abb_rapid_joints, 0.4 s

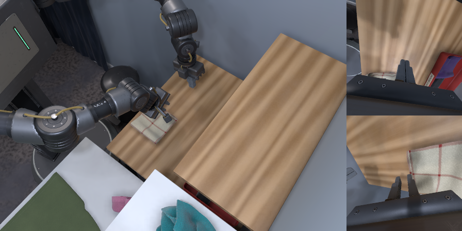R joints 82 -17 -103 54 -49 4 -6, 552 212 855, 9 46 -88, -17 -87 -47, 18. L joints 91 39 -98 84 -73 -5 33, 621 320 908, 20 -4 -98, 96 -19 20, 0. Torso joints 729. Base. Camera 858 -269 1842, -23 41 -88, 90 44 -3
T_ROB_R: MoveAbsJ [82.2,-16.6,-102.9,54.0,-49.2,3.7,-6.5], vmax, fine, tool0;
T_ROB_R: g_MoveTo 17.7;
T_ROB_L: MoveAbsJ [91.1,39.3,-97.8,84.0,-73.1,-4.9,33.3], vmax, fine, tool0;
T_ROB_L: g_MoveTo 0.0;
Set_torso [729.4];
Set_base [0.0,0.0,0.0];

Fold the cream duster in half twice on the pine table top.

T_ROB_R: MoveAbsJ [82.2,-11.0,-102.8,63.7,-46.4,0.4,-3.9], vmax, fine, tool0;
T_ROB_R: g_MoveTo 14.7;
T_ROB_L: MoveAbsJ [90.4,40.2,-97.2,88.4,-72.1,-7.6,36.4], vmax, fine, tool0;
T_ROB_L: g_MoveTo 4.9;
Set_base [-0.1,0.0,0.0];
